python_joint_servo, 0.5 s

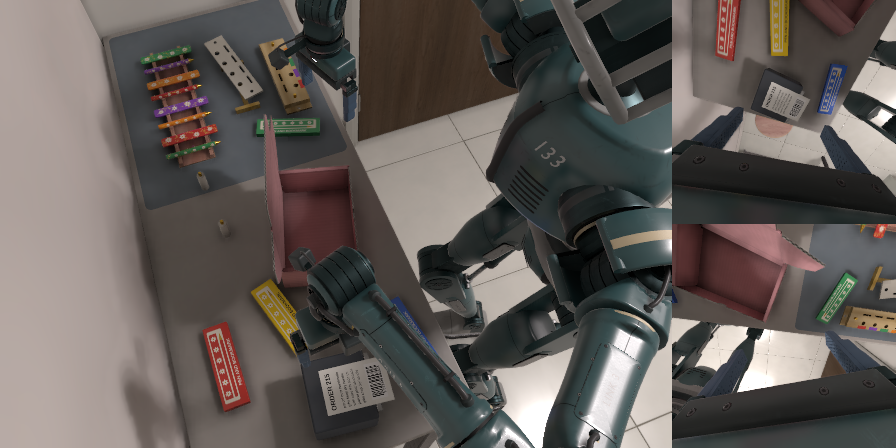R joints 108 56 -97 114 103 -94 22, 405 -234 245, -1 -1 -100, 59 -81 0, 110. L joints 109 55 -98 111 103 -94 -14, 417 238 248, 1 1 -100, -94 -34 -1, 108. Torso joints 415. Base. Camera 427 488 1023, -2 -50 -87, -100 8 -3
right.servo_j([1.893, 0.977, -1.685, 1.987, 1.801, -1.649, 0.376])
right.gripper.move(0.110)
left.servo_j([1.910, 0.965, -1.705, 1.945, 1.793, -1.640, -0.245])
left.gripper.move(0.108)
torso.move(0.415)
base.move(0.000, 0.000, 0.000)

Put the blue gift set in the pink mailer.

right.servo_j([1.814, 0.738, -1.685, 2.070, 1.762, -1.541, 0.360])
right.gripper.move(0.058)
left.servo_j([1.773, 0.763, -1.765, 1.658, 1.654, -1.485, -0.372])
left.gripper.move(0.058)
